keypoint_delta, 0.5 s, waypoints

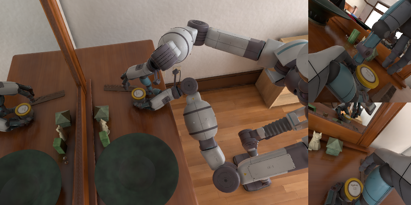R -76 888 685, 0 100 1, -95 0 30, 92, tips 21 2 153, 30 115 155, 6 114 154. L -71 968 685, -82 42 39, 42 -2 91, 34, tips 21 -19 153, 22 -93 154, 9 -54 84. Camera 983, 0 83 56, 100 0 0

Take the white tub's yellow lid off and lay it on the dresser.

R496539505491501501508501496t500504500i500496500m500495500 L499502500495500487508500514t504460490i506539488m500500496
